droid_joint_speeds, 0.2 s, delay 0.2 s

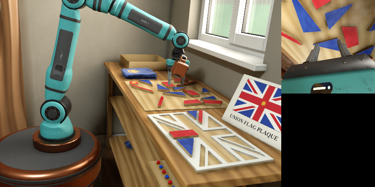R joints 38 6 107 0 66 81, 559 -391 820, -1 0 -100, 88 -48 -1, 59. Camera -480 -1409 1202, 59 75 -30, 79 -61 5

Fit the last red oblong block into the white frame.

[-0.31, 0.00, 0.04, 0.01, -0.06, 0.08, 0.47]
